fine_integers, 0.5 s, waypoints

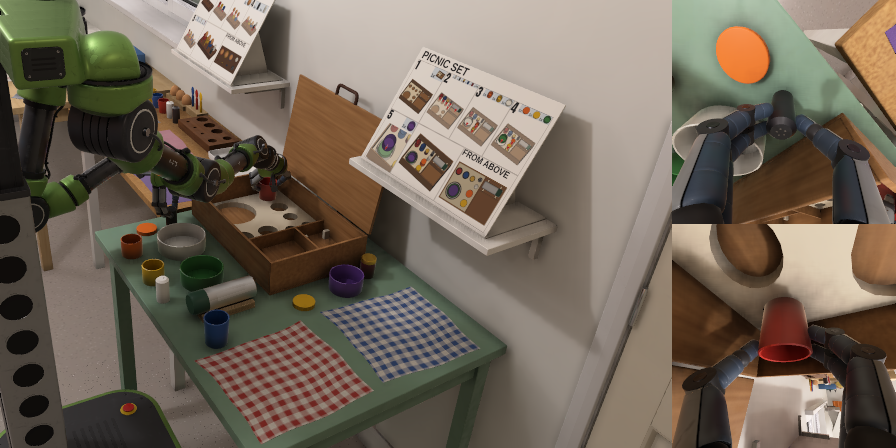R 680 297 79, 21 56 -80, -96 28 -6, 50, tips 0 -34 145, 12 33 147, -12 34 147. L 358 289 58, 11 -13 -99, 77 64 0, 23, tips 0 20 145, 12 -20 146, -12 -21 146. Base. Camera -219 -1369 1027, 50 71 -49, 84 -53 9
68030,29704,7871,-15573,20274,4528,4992,0,-3362,14486,1151,3314,14695,-1152,3365,14664,35779,28850,5815,12606,27027,-1072,2328,0,1972,14545,1152,-1986,14614,-1151,-2147,14647,0,0,0

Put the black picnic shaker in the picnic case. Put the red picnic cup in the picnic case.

68013,29710,7428,-15563,20278,4530,3529,0,-2575,14374,1151,2588,14576,-1152,2634,14568,35781,28854,5825,12608,27029,-1060,834,0,857,14158,1151,-1274,14391,-1152,-1150,14348,-12,7,1
